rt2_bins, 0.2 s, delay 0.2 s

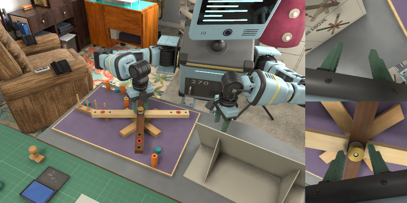R 405 -309 106, 1 -1 -100, -62 78 -1, 44. L 456 52 130, -1 -1 -100, -90 -44 1, 51. Base. Camera 1192 -79 798, -77 -17 -62, -22 97 1

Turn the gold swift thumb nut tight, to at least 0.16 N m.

0 128 128 128 128 128 129 152 128 128 128 128 128 128 136 128 128 128
